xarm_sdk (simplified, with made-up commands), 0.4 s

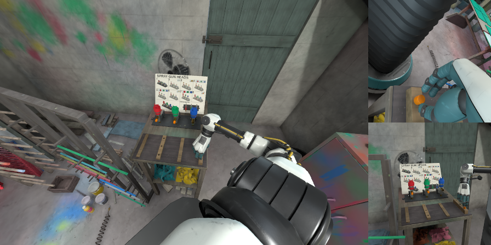R 283 -379 875, 1 -1 -100, -24 97 -1, 18, tips 15 31 125, 24 63 126, 6 63 125, -10 41 66, -21 39 60. Base. Head -40 45. Camera 54 -58 1538, 54 -45 -71, -64 -77 0
arm.set_servo_cartesian([283.1, -379.3, 874.6, -179.5, 0.2, -166.3])
arm.set_gripper_position(157)
arm.move_thumb(15.2, 30.6, 124.6)
arm.move_index(23.9, 63.4, 125.9)
arm.move_middle(6.3, 63.2, 125.1)
arm.move_ring(-9.8, 40.7, 65.6)
arm.move_little(-21.2, 39.4, 59.6)
base.move(0.0, 0.0, 0.0)
head.move(-39.7, 45.3)

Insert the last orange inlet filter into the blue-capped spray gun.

arm.set_servo_cartesian([282.3, -379.5, 868.2, -179.6, 0.0, -166.5])
arm.move_thumb(15.5, 30.6, 124.8)
arm.move_ring(-9.8, 40.7, 64.9)
arm.move_little(-20.9, 39.4, 59.6)
base.move(0.1, -0.1, 0.0)
